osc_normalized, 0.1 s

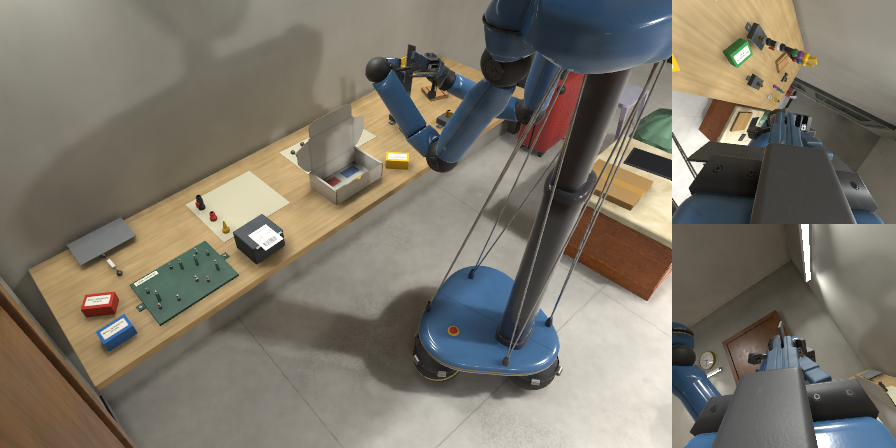R 474 -58 1296, 25 73 64, 95 -5 -31, 2. L 500 -21 1235, 15 -84 -51, 25 -47 85, 2. Base. Camera -269 1313 2049, 45 -55 -70, -80 -60 -4

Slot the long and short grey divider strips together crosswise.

[0.000, 0.000, 0.000, 0.000, 0.000, 0.000, 0.99, 0.002, 0.004, 0.001, 0.000, 0.000, 0.000, 1.00, 0.000, 0.000, 0.000]
